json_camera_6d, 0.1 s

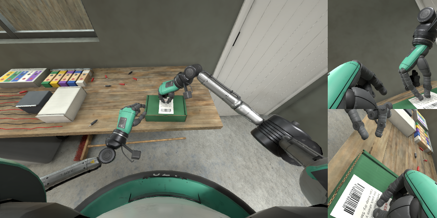R 11 -40 588, 1 53 85, -99 -9 6, 0, tips 15 37 124, 16 56 126, 6 43 74, -10 40 66, -21 39 60. L -91 6 498, 44 -28 85, 1 95 31, 5, tips 15 -32 124, 16 -62 125, 6 -43 74, -10 -40 66, -21 -39 59. Base. Head 1 51. Camera 531, 0 -59 -80
{"right": {"position": [0.011, -0.040, 0.588], "rotation": [-0.107, 0.844, -0.525, -0.994, -0.087, 0.064], "gripper": 0.000, "thumb": [0.015, 0.037, 0.124], "index": [0.016, 0.056, 0.126], "middle": [0.006, 0.043, 0.074], "ring": [-0.010, 0.040, 0.066], "little": [-0.021, 0.039, 0.060]}, "left": {"position": [-0.091, 0.006, 0.498], "rotation": [0.899, 0.129, -0.418, 0.009, 0.950, 0.312], "gripper": 0.005, "thumb": [0.015, -0.032, 0.124], "index": [0.016, -0.062, 0.125], "middle": [0.006, -0.043, 0.074], "ring": [-0.010, -0.040, 0.066], "little": [-0.021, -0.039, 0.059]}, "base": [0.000, 0.000, 0.000], "head": [0.012, 0.891]}

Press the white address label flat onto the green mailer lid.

{"right": {"position": [0.014, -0.034, 0.595], "rotation": [-0.104, 0.840, -0.532, -0.994, -0.076, 0.075], "gripper": 0.000, "thumb": [0.015, 0.038, 0.124], "index": [0.016, 0.056, 0.126], "middle": [0.006, 0.043, 0.074], "ring": [-0.010, 0.040, 0.066], "little": [-0.021, 0.039, 0.060]}, "left": {"position": [-0.141, -0.005, 0.502], "rotation": [0.886, 0.171, -0.432, -0.054, 0.961, 0.270], "gripper": 0.006, "thumb": [0.016, -0.032, 0.124], "index": [0.016, -0.062, 0.125], "middle": [0.006, -0.043, 0.074], "ring": [-0.010, -0.040, 0.066], "little": [-0.021, -0.039, 0.059]}, "base": [0.000, 0.000, 0.000], "head": [0.013, 0.891]}
